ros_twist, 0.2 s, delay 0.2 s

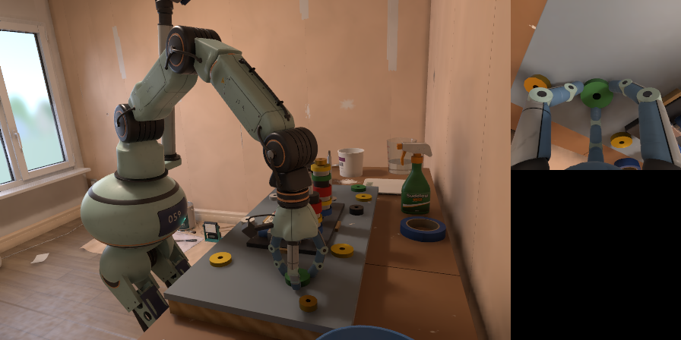R 536 -256 826, 0 1 -100, -17 99 0, 43, tips 0 -29 146, 26 15 146, -25 14 146. Base. Camera 713 -818 1196, -39 88 -25, 92 38 -8

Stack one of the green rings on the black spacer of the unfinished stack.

twist: {linear: {x: 0.001, y: 0.000, z: 0.168}, angular: {x: 0.00, y: 0.00, z: 0.00}}
gripper: {position: 0.028}
thumb: {thumb_x: 0.000, thumb_y: 0.000, thumb_z: 0.000}
index: {index_x: 0.000, index_y: 0.000, index_z: 0.000}
middle: {middle_x: 0.000, middle_y: 0.000, middle_z: 0.000}
cmd_vel: {linear: {x: 0.000, y: 0.000}, angular: {z: 0.00}}
